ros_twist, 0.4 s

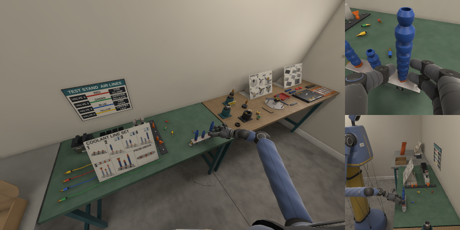R 774 -419 982, 68 46 -57, 54 -84 -3, 25, tips 0 -25 176, 15 23 178, -15 22 177. Camera 138 -18 1760, 75 -8 -66, -11 -99 0

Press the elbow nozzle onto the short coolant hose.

twist: {linear: {x: -0.024, y: -0.015, z: 0.020}, angular: {x: 0.00, y: 0.00, z: 0.00}}
gripper: {position: 0.035}
thumb: {thumb_x: 0.000, thumb_y: -0.005, thumb_z: -0.001}
index: {index_x: 0.000, index_y: 0.004, index_z: 0.003}
middle: {middle_x: 0.000, middle_y: 0.006, middle_z: 0.002}
